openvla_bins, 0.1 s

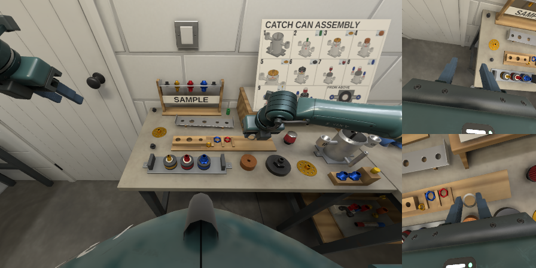R 188 2 546, 0 31 95, 100 0 0, 30. L -347 -92 381, 4 25 97, 100 8 -6, 50. Base. Head 0 46. Camera 471, 0 -70 -72

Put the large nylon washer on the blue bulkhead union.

111 131 120 127 127 126 58 128 128 128 128 128 128 116 128 128 128 128 128
